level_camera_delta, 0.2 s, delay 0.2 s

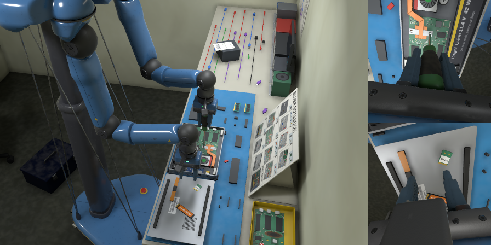R 5 1149 963, 0 100 0, 98 0 -20, 44. L 76 1088 1200, 0 100 -1, -96 0 27, 30. Base. Camera 1259, -1 67 74, 100 1 0

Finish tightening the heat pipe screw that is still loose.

R500500500 L500505500500525500490 B500500500
